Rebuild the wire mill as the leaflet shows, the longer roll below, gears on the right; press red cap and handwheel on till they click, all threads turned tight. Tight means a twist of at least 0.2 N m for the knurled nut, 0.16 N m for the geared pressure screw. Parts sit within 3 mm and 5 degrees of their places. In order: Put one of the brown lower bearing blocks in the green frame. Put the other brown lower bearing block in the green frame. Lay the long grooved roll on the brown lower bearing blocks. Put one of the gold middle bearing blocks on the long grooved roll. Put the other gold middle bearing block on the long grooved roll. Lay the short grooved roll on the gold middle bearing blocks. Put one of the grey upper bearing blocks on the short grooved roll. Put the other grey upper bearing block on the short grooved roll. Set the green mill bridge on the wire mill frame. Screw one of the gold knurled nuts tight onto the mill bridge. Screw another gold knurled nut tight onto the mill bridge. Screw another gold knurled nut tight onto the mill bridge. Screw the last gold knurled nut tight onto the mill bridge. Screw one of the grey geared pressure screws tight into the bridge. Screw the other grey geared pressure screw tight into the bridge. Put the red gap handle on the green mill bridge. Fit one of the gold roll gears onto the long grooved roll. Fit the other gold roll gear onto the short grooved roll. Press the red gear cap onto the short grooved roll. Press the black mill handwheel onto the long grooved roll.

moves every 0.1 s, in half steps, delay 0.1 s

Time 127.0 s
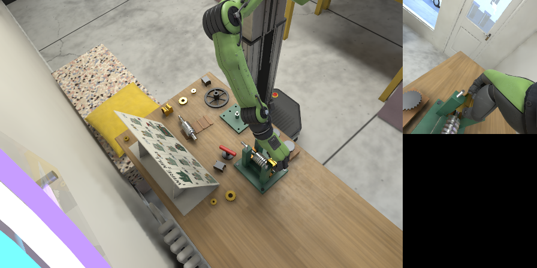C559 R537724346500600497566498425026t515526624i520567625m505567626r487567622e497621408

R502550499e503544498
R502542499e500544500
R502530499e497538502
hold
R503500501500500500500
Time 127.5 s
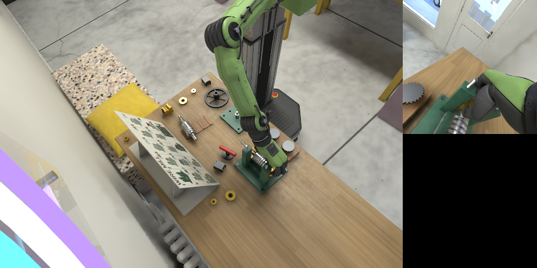C559 R537735346500600497566498425026t515526624i520567625m505567626r487567622e497633408

R501496502
hold
hold
R501500502t501516496i500490498m500497499r500498500
Rt500504500i500498500m500499500r500499500
Rt500499500i500501500m500501500r500501500
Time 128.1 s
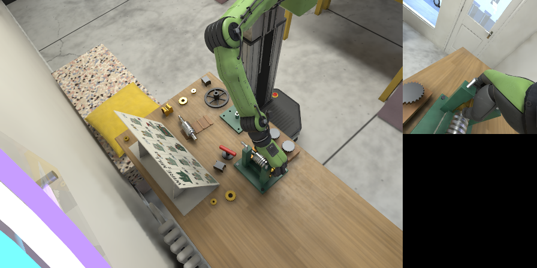C559 R537735346500600498566498425026t515526624i521567626m505567626r487567623e497634408

Rt500498500i500502500m500503500r500503500
Rt500497500i500503500m500504500r500504500
Rt500496500i500505500m500506500r500507500
Rt500496500r500506499
hold
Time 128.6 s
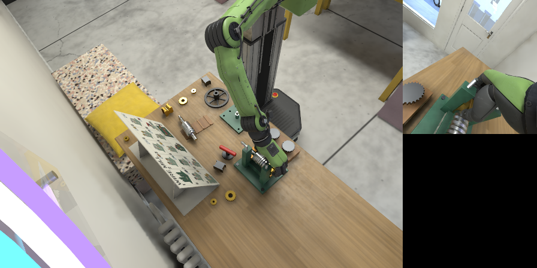C559 R537735346500600497566498425034t515522625i521571626m505572626r487571623e497633408

Rt500499500r501501499
hold
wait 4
R500498500
R500490500e500490500
R500474500e502474499
